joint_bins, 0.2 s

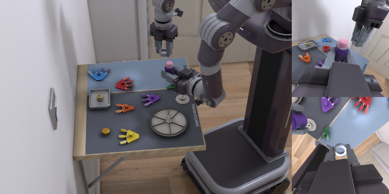R joints -13 16 55 98 0 12 -18, 346 -124 138, -1 0 -100, 52 -85 0, 36. L joints 3 63 46 81 -76 -85 -10, 389 -10 134, 27 -95 -13, -96 -27 0, 33. Torso joints 826. Base. Camera 990 1103 1244, -30 -65 -70, -90 44 -3

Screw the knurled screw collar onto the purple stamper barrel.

120 121 120 130 133 140 103 70 128 128 128 128 128 128 128 0 128 128 128 128
